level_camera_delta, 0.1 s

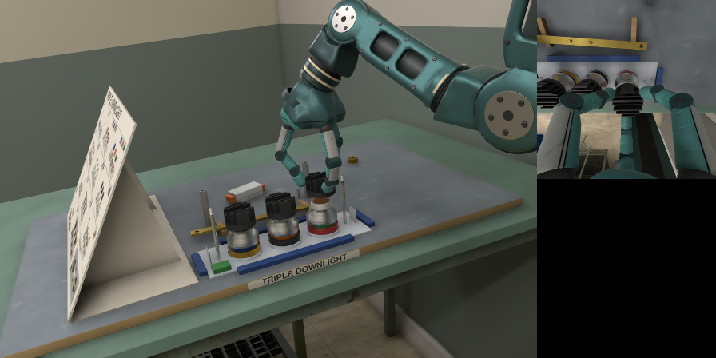R 50 283 718, 0 100 0, 99 0 -17, 43, tips 0 -27 152, 26 15 152, -27 16 152. Base. Camera 1219, -4 36 93, 99 11 0

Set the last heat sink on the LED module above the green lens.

R499507501502501500485t500510497i486493495m513493495 B500500500
